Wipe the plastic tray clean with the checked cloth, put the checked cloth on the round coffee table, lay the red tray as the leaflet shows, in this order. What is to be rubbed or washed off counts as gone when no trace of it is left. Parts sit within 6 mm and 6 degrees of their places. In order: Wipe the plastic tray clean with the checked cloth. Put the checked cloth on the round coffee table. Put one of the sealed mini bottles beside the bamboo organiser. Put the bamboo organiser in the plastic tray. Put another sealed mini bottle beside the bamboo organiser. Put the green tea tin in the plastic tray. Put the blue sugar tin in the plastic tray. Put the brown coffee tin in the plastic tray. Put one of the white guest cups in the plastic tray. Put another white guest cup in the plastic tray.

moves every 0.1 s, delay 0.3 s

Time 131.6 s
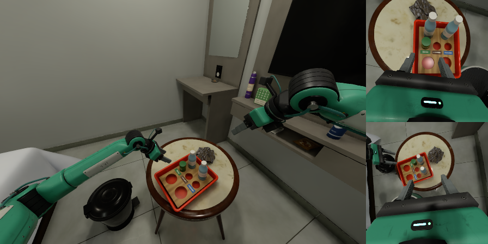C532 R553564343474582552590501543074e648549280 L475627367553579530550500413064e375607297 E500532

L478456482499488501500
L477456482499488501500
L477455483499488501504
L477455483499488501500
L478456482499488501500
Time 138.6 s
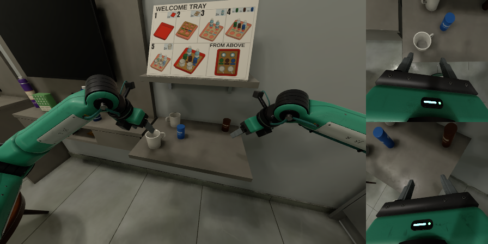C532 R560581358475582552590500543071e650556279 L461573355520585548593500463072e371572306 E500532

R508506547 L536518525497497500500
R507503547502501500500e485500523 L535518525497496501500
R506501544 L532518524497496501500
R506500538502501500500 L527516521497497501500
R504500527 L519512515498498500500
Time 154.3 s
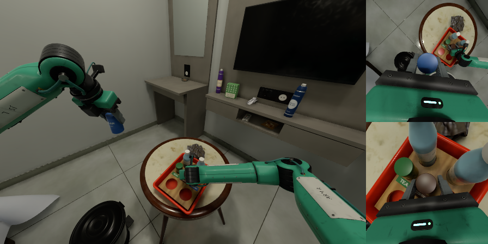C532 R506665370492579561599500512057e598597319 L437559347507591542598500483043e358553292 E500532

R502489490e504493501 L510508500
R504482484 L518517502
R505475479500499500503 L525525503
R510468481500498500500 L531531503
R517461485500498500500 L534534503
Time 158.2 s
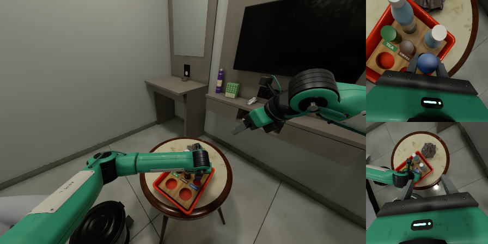C532 R553564342476582552591500542075e648547279 L519650360506591542599500485043e424596325 E500532

L498522500
L500520500
L500515499
L499510499
L499508499
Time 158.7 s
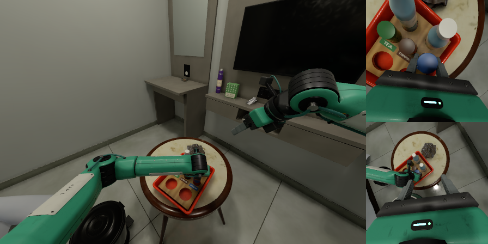C532 R553564342476582552591500542075e648547279 L518657360506591542599500486043e423600323 E500532

L500505499
L500501499
hold
hold
L499499500
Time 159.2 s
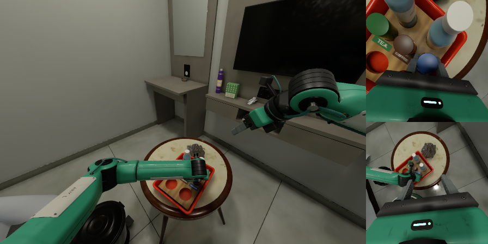C532 R553564342476582552591500542075e648547279 L518664360506591542599500486043e424603322 E500532

hold
L499503500
L500506499
L500508499
L499507499500500500514
L499504499
hold
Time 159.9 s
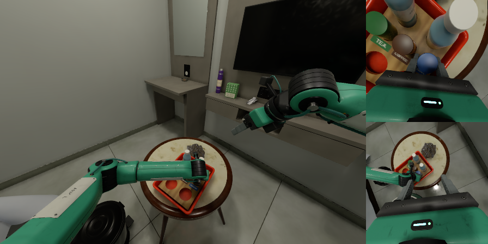C532 R553564342476582552591500542075e648547279 L518665360506591542599500486043e424604322 E500532

hold
L500498499
L499493497
L499486494
L497477490
L493469488e491485505
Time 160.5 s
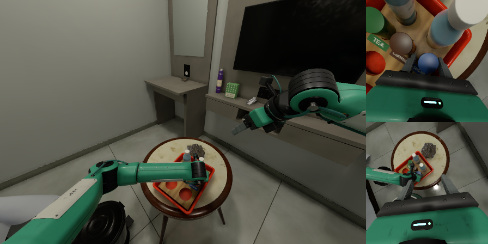C532 R553564342476582552591500542075e648547279 L518668360506591542599500486057e424605321 E500532

L485464489501502500500e482480505
L477461491502503500503
L470459494502503500500
L466458494502503500500
L465458494502504499500
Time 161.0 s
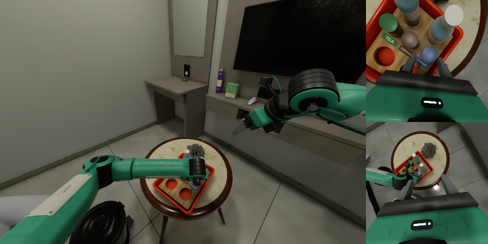C532 R553564342475582552591500542075e648547279 L515655355507590542599500485057e419599323 E500532

R499498499 L465458494502504499504
L464457494502504500500
L465457494502504500500e462474489
L465458494502504500500e464473487
L465458494502504500504e464475484
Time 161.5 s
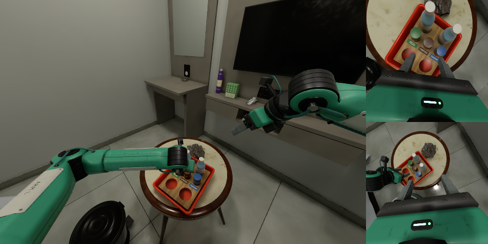C532 R553564343475582552591500542075e648547279 L497632351511588546598499478064e399588321 E500532

L465457494502504500500
L465457494502503499500
L465458494502503499500
L465458494502504500503
L466458494502504500500
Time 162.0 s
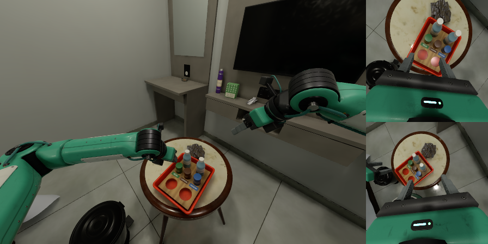C532 R553564343475582552591500542075e648547279 L479609348515586548596499471068e380574313 E500532

L466458494502504500500e471481472
L465458494502504500500e473480469
L466458494502503500504
L468461494502503500500
L472465495502503500500
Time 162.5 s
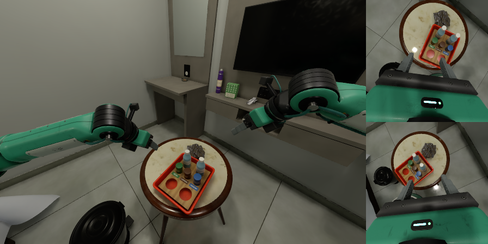C532 R553564343475582552591500542075e648547279 L460586345520584550593499464071e362563298 E500532

L479474496501502499500
L487483497501501500500
L494492499
L499498500500500500500
L500500499
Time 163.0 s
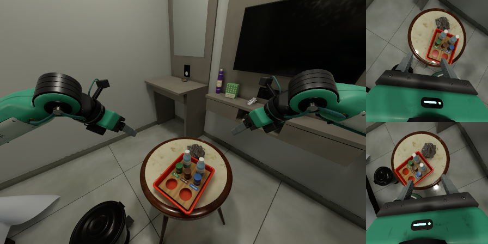C532 R553565343476582552591500542075e648548280 L445567342524582552591499459075e352557284 E500532

hold
L500499499
hold
L501499499
hold
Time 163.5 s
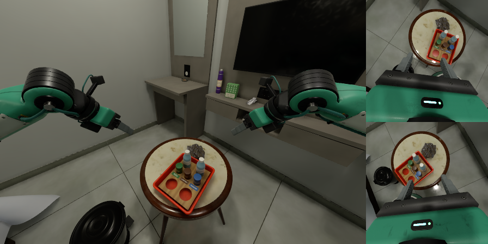C532 R553565343476582552591500542075e648548280 L443565342524582552591500459075e351557283 E500532

hold
hold
B501499499
B503495495
R500500500 B507489489
B510482483
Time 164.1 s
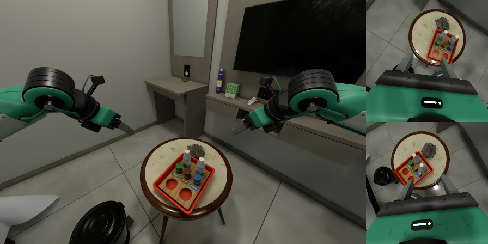C532 R553565343476582552591500542075e648548280 L443565342524582552591500459075e351557283 E500532

L503500500 B514476478
B517471473
B520465468
B522460463
B525456459
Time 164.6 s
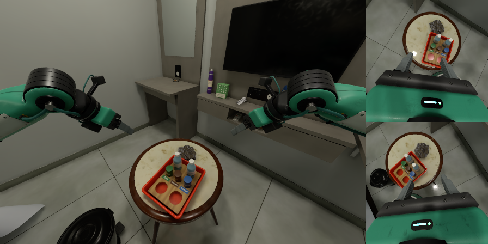C532 R553565343476582552591500542075e646548281 L444565342524582552591500459075e349557281 E500532

B527451455
B529447451
B531444448
B532441445
B533439444
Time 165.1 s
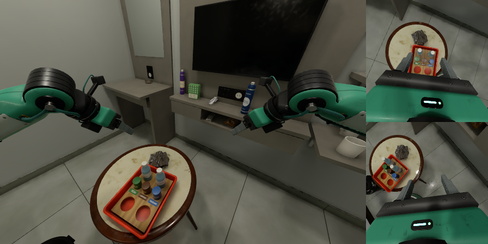C532 R553565343476582552591500542075e645548281 L444565342524582552591499459075e348557279 E500532

B533438442
B534437441
B534437441
B534437442
B533438443
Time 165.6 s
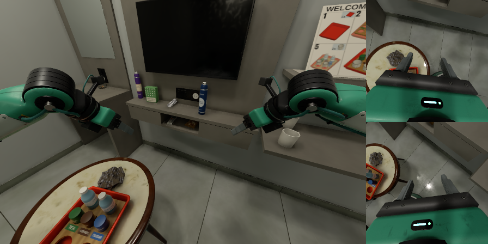C532 R553565343476582552591500542075e644547281 L444565342524582552591499459075e347557278 E500532

B533440445
B532442446
B530445449
B528448452
B526452455
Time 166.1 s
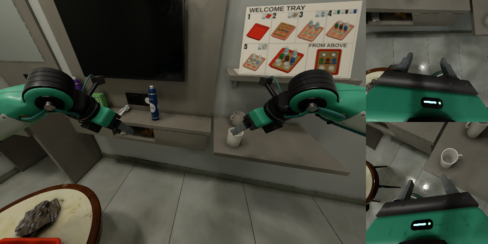C532 R553565343476582552591500542075e644547281 L443565342524582552591500459075e347557278 E500532

B524457460
B522462464
B519467469
L499499499 B516472474
B513478479
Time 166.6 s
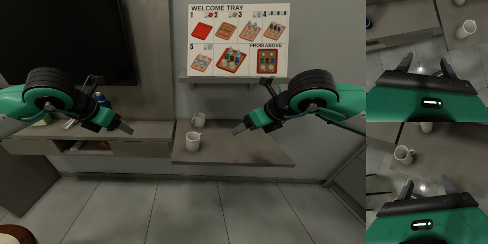C532 R553565343475582552591500542075e645547280 L443565342524582552591500459075e348557280 E500532

B509484485
B505490491
hold
hold
hold
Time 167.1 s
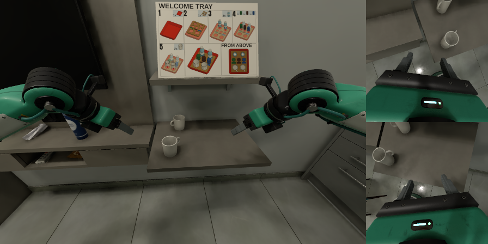C532 R553565343475582552591500542075e647547279 L443565342524582552591500459075e350557282 E500532

hold
hold
hold
hold
R495501499499501500500 L503502504500501500500
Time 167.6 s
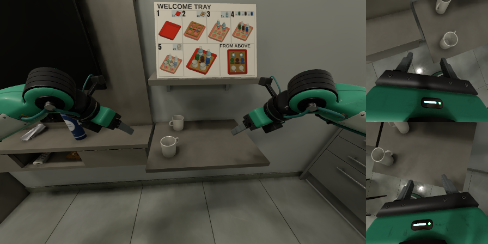C532 R553565343476582552591500542075e648548280 L444565342524582552591500459075e351557283 E500532

R488503500499501499503 L507505510500503500505
R478507502497503499500 L512509520501506499500
R469510503496504499506 L517513529501508499507
R461512503495505498500 L521517536501510499500
R457513503494505498509e461487542 L523518538501511499504
R455513503494505498500e458486540 L524518539501512499500
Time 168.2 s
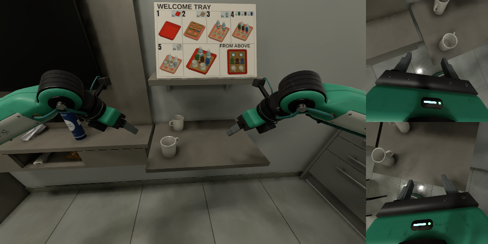C532 R548566343477583551592501540075e644546286 L446567347527582551589499454080e353559287 E500532

R455513502494506498503 L524518540502512499505
R455513502494506499500 L524519540502511499500
R455514503494505499503 L524519540501511499503
R455514503494505498500 L525517540502512499500
R455513502494506498503 L525516540502512498500
